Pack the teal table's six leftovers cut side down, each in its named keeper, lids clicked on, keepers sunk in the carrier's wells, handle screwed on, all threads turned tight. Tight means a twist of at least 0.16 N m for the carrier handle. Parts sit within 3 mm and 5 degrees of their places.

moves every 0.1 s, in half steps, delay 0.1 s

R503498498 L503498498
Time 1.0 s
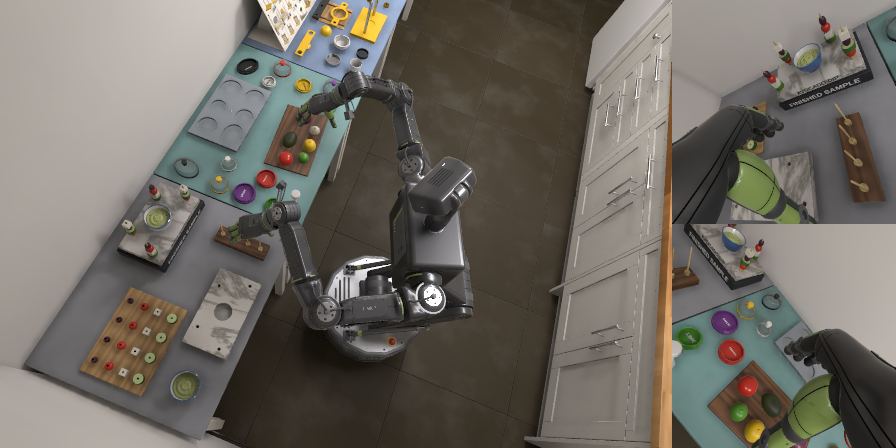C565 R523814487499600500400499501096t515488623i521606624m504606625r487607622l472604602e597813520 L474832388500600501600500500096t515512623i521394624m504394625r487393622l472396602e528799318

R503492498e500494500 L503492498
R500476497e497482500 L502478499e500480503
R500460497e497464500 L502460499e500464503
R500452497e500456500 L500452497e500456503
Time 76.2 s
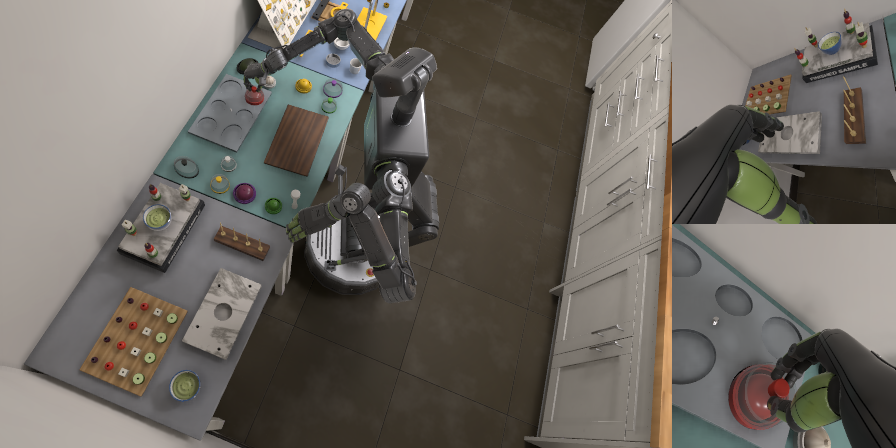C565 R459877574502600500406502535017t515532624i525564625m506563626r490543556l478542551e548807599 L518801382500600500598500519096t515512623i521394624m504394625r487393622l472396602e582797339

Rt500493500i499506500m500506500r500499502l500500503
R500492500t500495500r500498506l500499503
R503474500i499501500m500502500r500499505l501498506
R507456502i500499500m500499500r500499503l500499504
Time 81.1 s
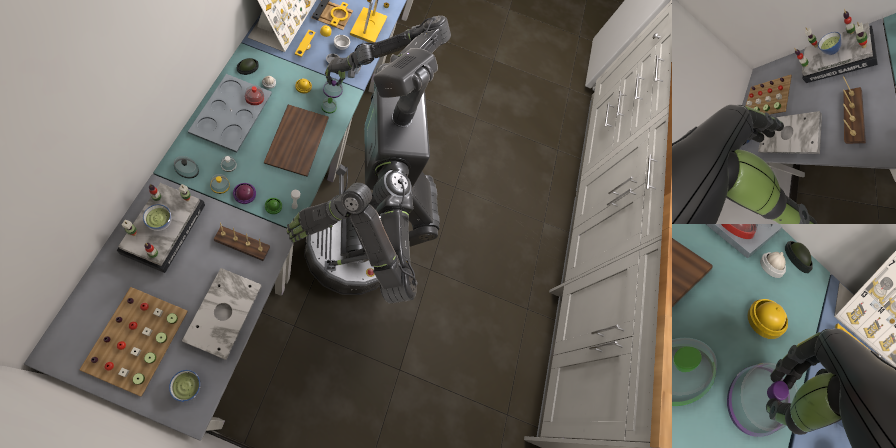C565 R545883598500600500406500535016t515529625i524560626m506560626r490540566l479539560e633795590 L519801382500600500598500519096t515512623i521394624m504394625r487393622l472396602e582797339

Rt502517495i498493497m500493496r500500497l500500497
Rt502521492i498490496m499490495l501500497
R497494500t502520493r500500497
R493472498500498500500t502520493i498489496m499490496r500500497l501501497
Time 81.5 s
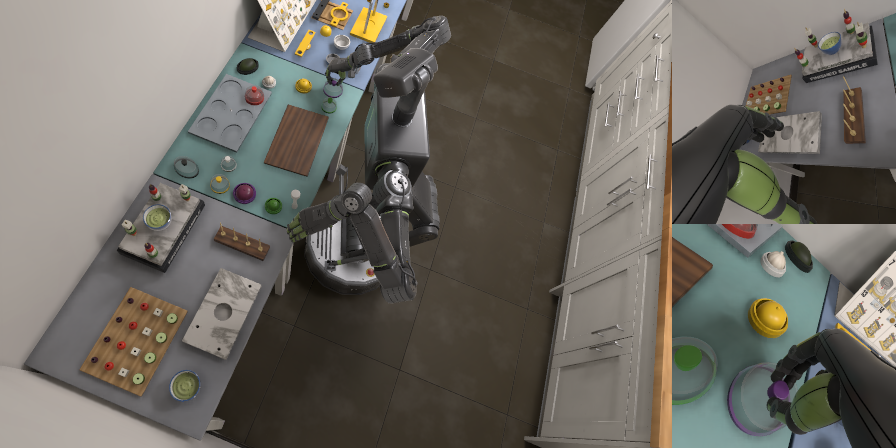C565 R545883598500600500406500535013t515532624i524561625m506560625r490540563l479539557e633795590 L519801382500600500598500519096t515512623i521394624m504394625r487393622l472396602e582797339

R488448494i498488496
R469436479499496498500r500500497
R445440461499496498500r500500497l500500498e476494518
R426462445500496500500
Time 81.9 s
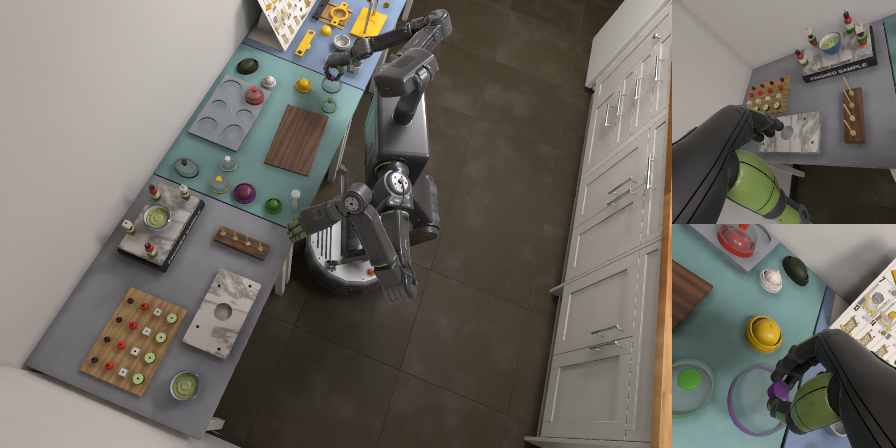C565 R539871593500600500406500533013t515532624i524560625m506560625r490540560l479540554e630789592 L519801382500600500598500519096t515512623i521394624m504394625r487393622l472396602e582798339

R415484437500496500500t501520493r500501497l500500498
R412496434499494498500
R413500431500494500500
R416500428500496500500r499501499l500501499
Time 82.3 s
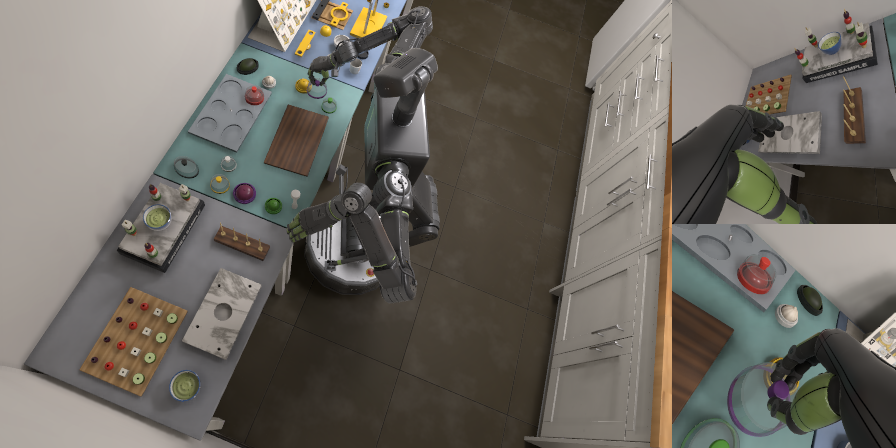C565 R521869579500600500405500530013t515532624i524560625m506560625r491541557l479540552e611798603 L519801382500600500598500519096t515512623i521394624m504394625r487393622l472396602e582798339

R419498426500496500500
R422498424500494500500
R422498421500494500500r500502499l500501499
R427498420500496500500
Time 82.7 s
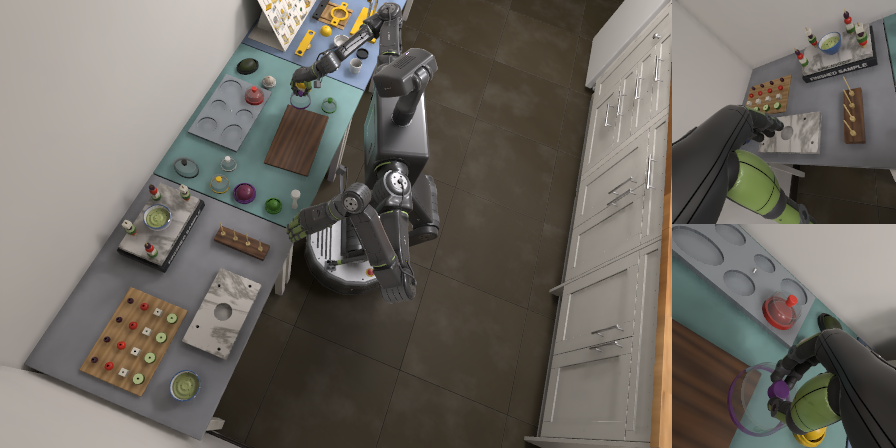C565 R503869563500600500404500526013t515532624i524560625m506560625r490542556l478541551e582802607 L519801382500600500598500519096t515512623i521394624m504394625r487393622l472396602e582798339

R430498417500496500500
R432498413502496499500e367504473
R435498411500494500500
R440496410501494502500
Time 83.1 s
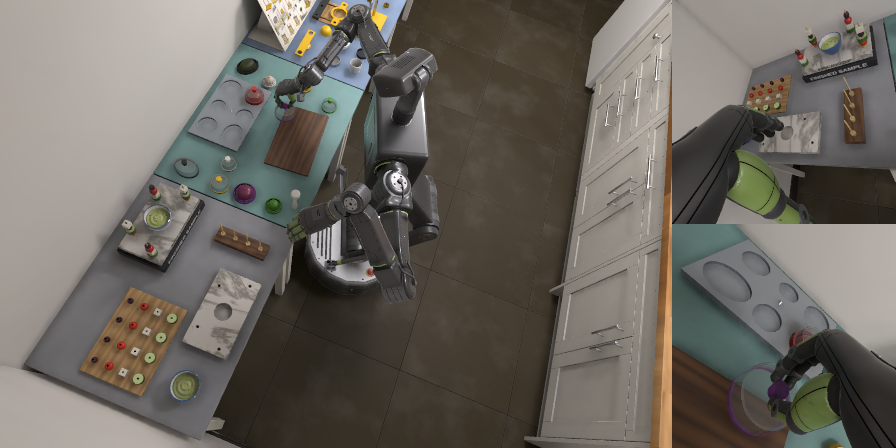C565 R488868544500600500403500523013t515532624i524560625m506560625r490543556l478542551e554804602 L518801382500600500598500519096t515512623i521394624m504394625r487393622l472396602e582797339

R444498407500496500500
R446498405500496500500e397502437
R450498405500496500500
R454496402501496502500
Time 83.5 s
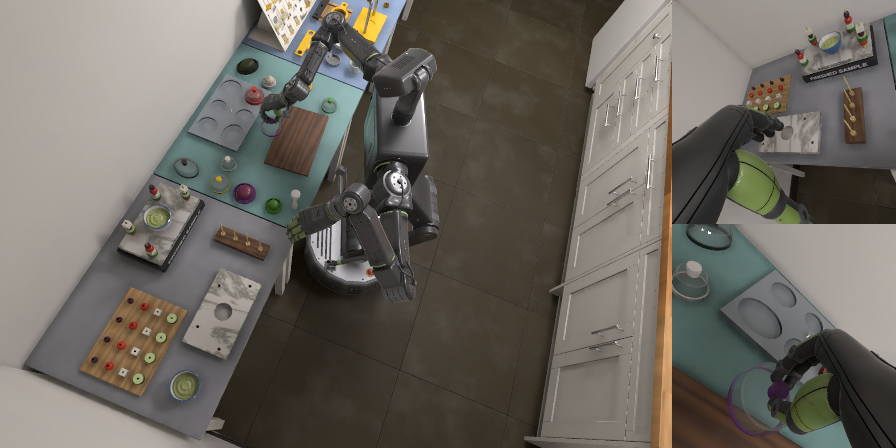C565 R476868523501600500402501520013t515532624i524560625m506560625r490543556l478542551e532805588 L518801382500600500598500519096t515512623i521394624m504394625r487393622l472396602e582798339

R457496400498494501500
R461496402498494501500e432502416
R464496399
R467494397501496502500
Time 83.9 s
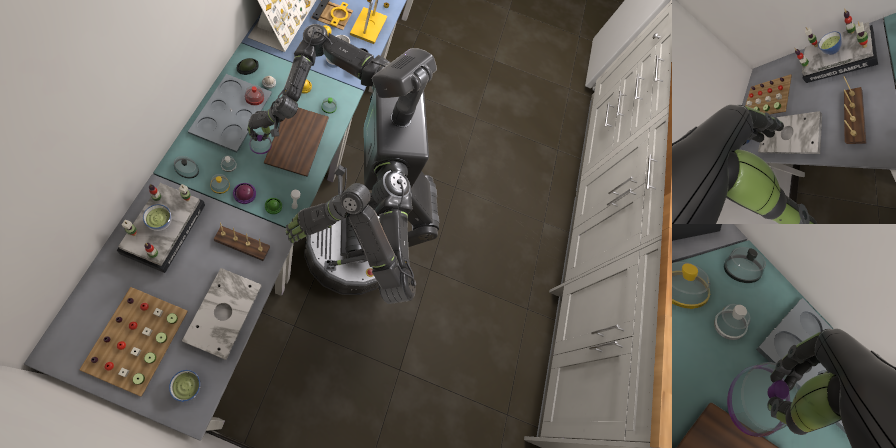C565 R467868501501600500401501517013t515532624i524560625m506560625r490543556l478542551e516806569 L518801382500600500598500519096t515512623i521394624m504394625r487393622l472396602e582798339

R470496397501494502500
R474496397498494501500e460504405
R478496394498496501500e467504400
R479496396498496501500e474504399
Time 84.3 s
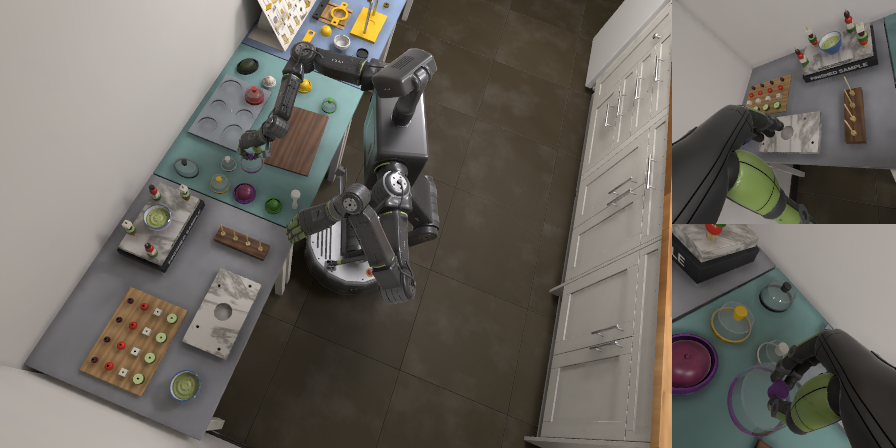C565 R461867477501600500401501513013t515532624i524560625m506560625r490543556l478542551e508808548 L518801382500600500598500519096t515512623i521394624m504394625r487393622l472396602e582797339

R481500399498496501500e482508400
R486506418500496503500e491512419
R491512442e497510440
R497508472
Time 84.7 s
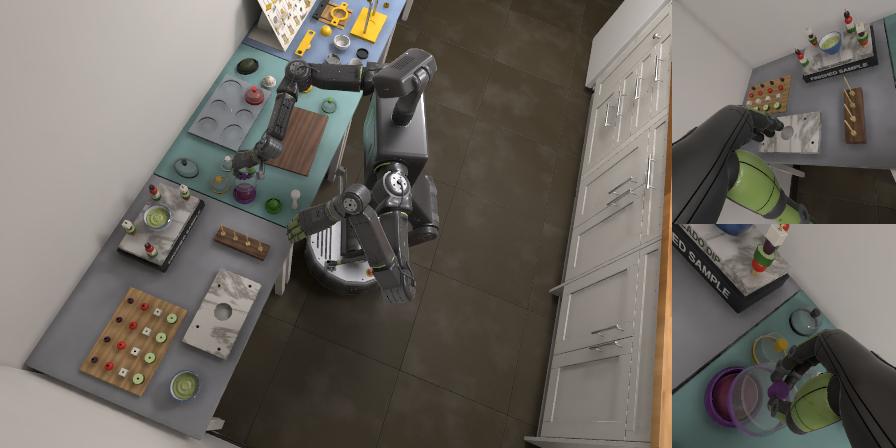C565 R458869459500600500401500511013t515532624i524560625m506560625r490543556l478542551e505810531 L518801381500600500598500519096t515512623i521394624m504394625r487393622l472396602e582797339

R500500493
hold
hold
hold
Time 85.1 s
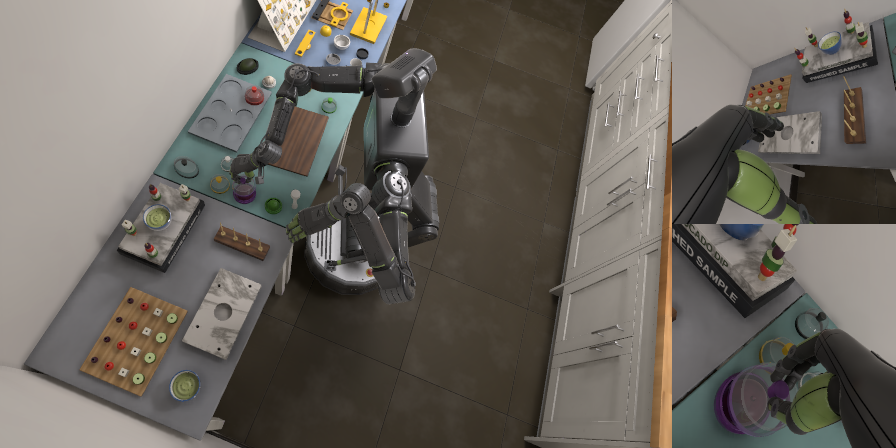C565 R458870458500600500401500511013t515532624i524560625m506560625r490543556l478542551e505810529 L518801382500600500598500519096t515512623i521394624m504394625r487393622l472396602e581797339

hold
R504498502
R505496504
hold
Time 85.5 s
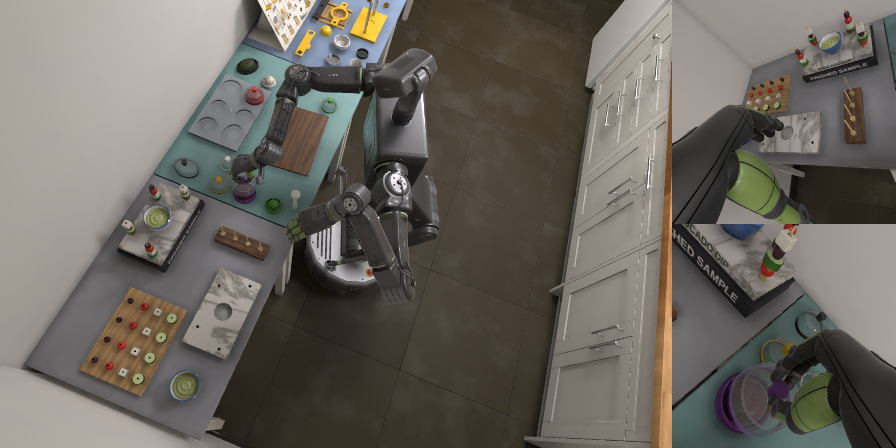C565 R458870458500600500401500511013t515532624i524560625m506560625r490543556l478542551e505810529 L518801382500600500598500519096t515512623i521394624m504394625r487393622l472396602e582797339

hold
R501498502499500498500
hold
R502502499
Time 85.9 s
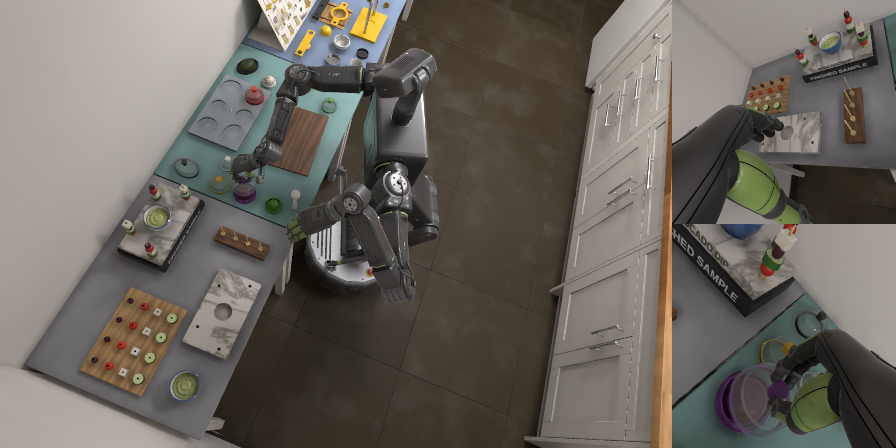C565 R458869458501600499401501511013t515532624i524560625m506560625r490543556l478542551e505810530 L518801382500600500598500519096t515512623i521394624m504394625r487393622l472396602e582797339

R501512494500500503500
R501522494498500504500
R500532497
R501532502
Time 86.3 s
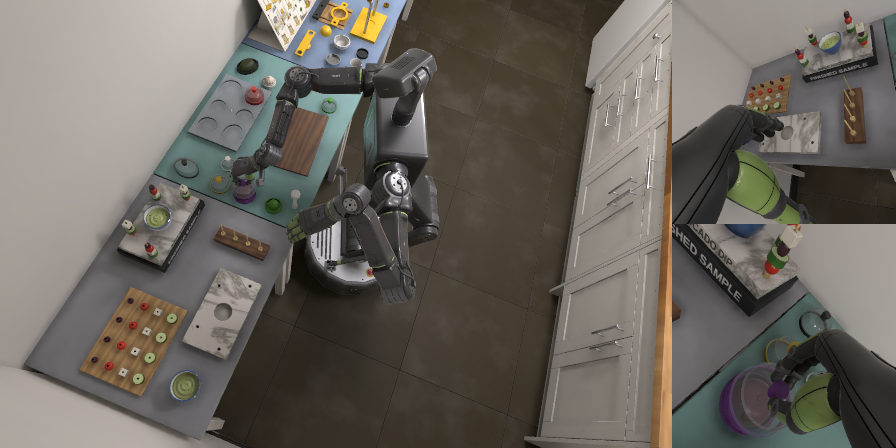C565 R458874456499600499401499511013t515532624i524560625m506560625r490543556l478542551e506813528 L518801382500600500598500519096t515512623i521394624m504394625r487393622l472396602e582797339

R502526503
R504520502
R503518500
R501518502
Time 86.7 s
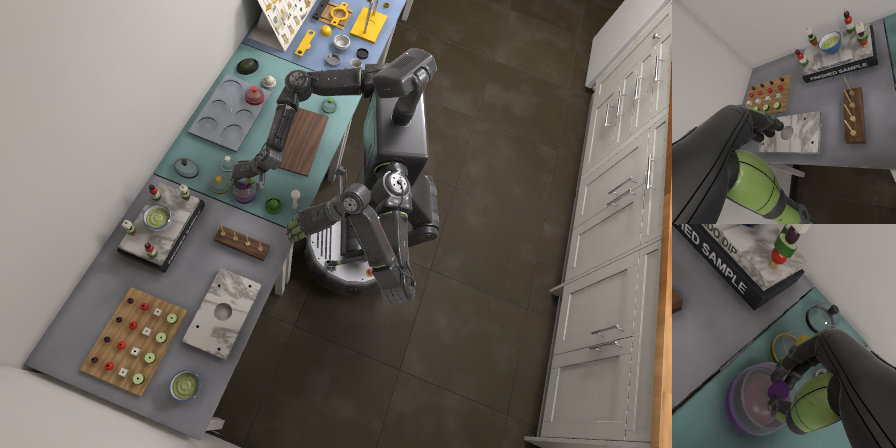C565 R458879456499600498401499511013t514532624i524560625m506560625r490543556l478542551e506816528 L518801382500600500598500519096t515512623i521394624m504394625r487393622l472396602e582797339

R502526503
R502532503t503520493
R502538503
R502540503
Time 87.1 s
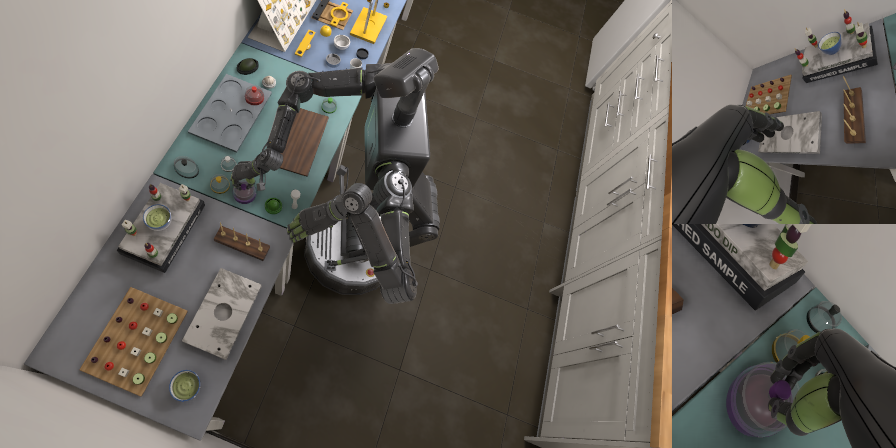C565 R458880456498600498401498511013t514531623i524559625m506559624r490543556l478542551e506817527 L519801382500600500598500519096t515512623i521394624m504394625r487393622l472396602e582797339

hold
hold
R502514506e500494503
R501486512
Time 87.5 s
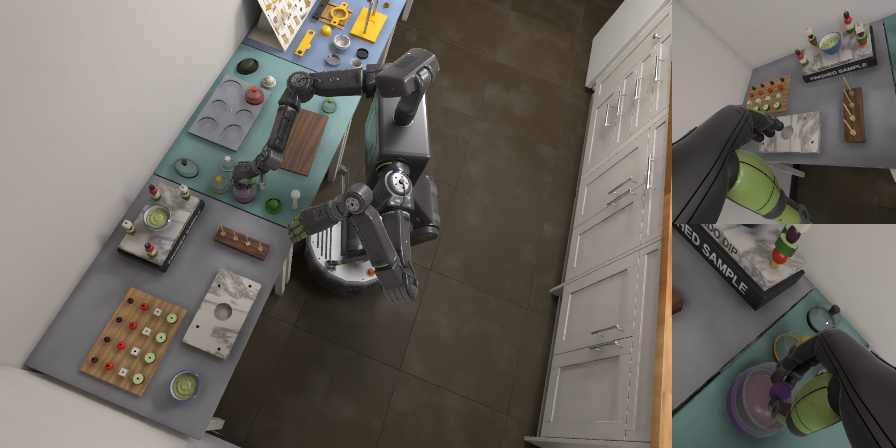C565 R458880456498600498401499511013t514531623i524559625m506559625r490543556l478542551e506816527 L519801382500600500598500519096t515512623i521394624m504394625r487393622l472396602e582797339

R496448528
R491416547
R490416573
R487438592e506460578
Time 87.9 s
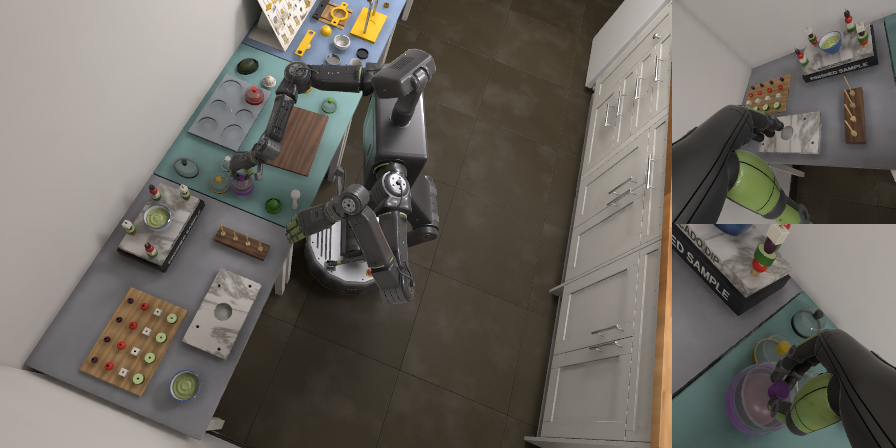C565 R455867466499600499401499511013t515532623i524560625m506560625r490543556l478542551e506809538 L518801382500600500598500519096t515512623i521394624m504394625r487393622l472396602e581797339

R482464602e513474580
R480482606e521486584
R479494608e525492579
R481498607e528496574
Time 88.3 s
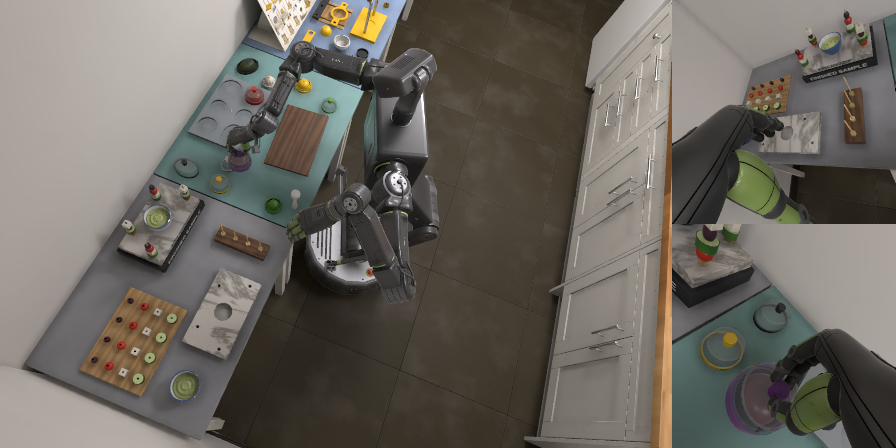C565 R451862488499600499401499511013t515531623i524560625m506560625r490543556l478542551e510805556 L518801382500600500598500519096t515512623i521394624m504394625r487393622l472396602e582798339

R481498607e534494575
R482498609500500497500
R480498610
R479496608500500500500
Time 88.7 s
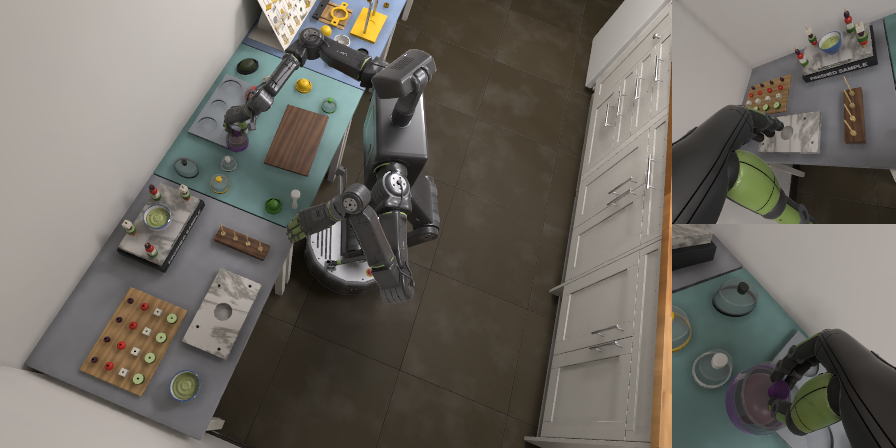C565 R446862512500600499401500511013t515532623i524560625m506560625r490543556l478542551e518804571 L518801382500600500598500519096t515512623i521394624m504394625r487393622l472396602e581798339

R479500608e540500553
R479498608e537494545 Le504494499
R479496608t501520494m500490495e536496541
R482502609e531500534
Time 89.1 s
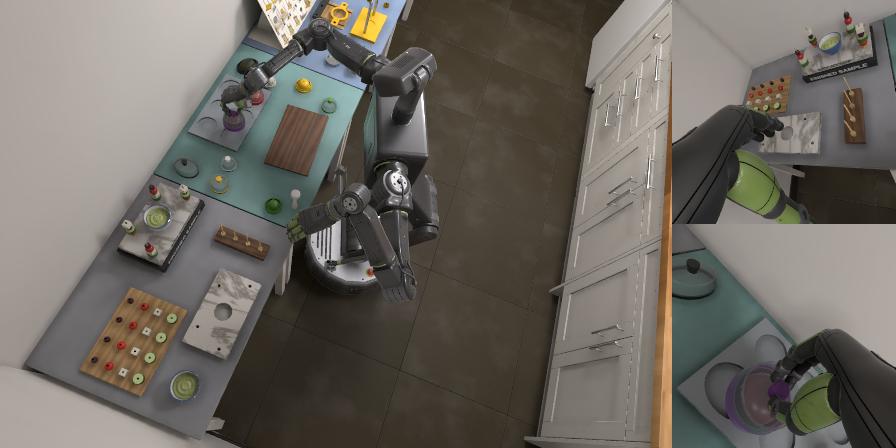C565 R441863535501600499401501511013t515531624i524560625m506560625r490543556l478542551e526804582 L518801382500600500598500519096t515512623i521394624m504394625r487393622l472396602e582797339

R480496606501500502500
R481498607
R479496608
R479498608
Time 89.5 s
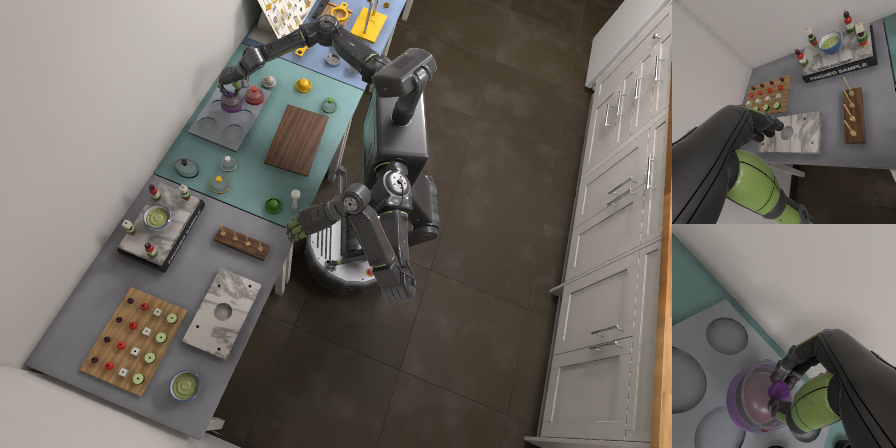C565 R436863558501600500401501510013t514531624i524560625m506560625r490543556l478542551e531804587 L518801382500600500598500519096t515512623i521394624m504394625r487393622l472396602e582798339

R479500608
R480502606501500502500e500502500
R485508586
R489508561
